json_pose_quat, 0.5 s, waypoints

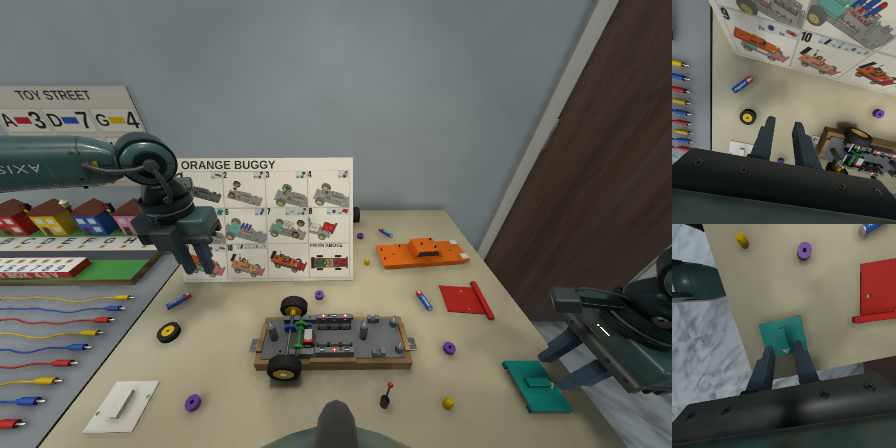R 271 -339 65, 1 16 -99, 100 0 1, 27. L 421 261 131, 0 0 -100, 3 -100 0, 25. Base. Head 0 35. Camera 118 0 441, 82 0 -57, 0 -100 0
{"right": {"position": [0.271, -0.339, 0.065], "rotation": [0.055, -0.706, -0.704, -0.059], "gripper": 0.027}, "left": {"position": [0.421, 0.261, 0.131], "rotation": [0.001, -1.000, -0.013, 0.001], "gripper": 0.025}, "base": [0.000, 0.000, 0.000], "head": [0.001, 0.610]}

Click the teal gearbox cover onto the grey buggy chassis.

{"right": {"position": [0.270, -0.333, 0.028], "rotation": [0.055, -0.702, -0.708, -0.058]}, "left": {"position": [0.421, 0.260, 0.131], "rotation": [0.002, -1.000, -0.013, 0.000]}, "head": [0.004, 0.610]}
